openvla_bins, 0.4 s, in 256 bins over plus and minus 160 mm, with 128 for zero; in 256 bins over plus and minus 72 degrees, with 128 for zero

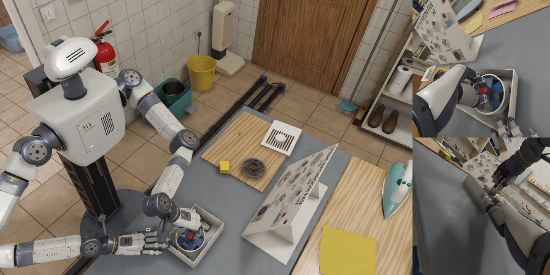R -221 419 1191, 41 57 71, 90 -39 -21, 29, tips 55 104 74, 27 143 97, 4 153 102, -18 144 98, -39 121 87. L -58 356 1147, -1 68 73, -100 3 -5, 18, tips 15 -29 125, 24 -61 126, 6 -63 126, -10 -41 66, -22 -39 60. Base. Camera 1156, 2 -68 -74

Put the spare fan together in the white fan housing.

128 128 128 128 128 128 38 128 128 128 128 128 128 128 128 128 129 129 127 128 128 128 128 128 128 127 172 177 4 129 122 126 127 130 127 128 133 126 128 128 126 128 128 127 128 128 128
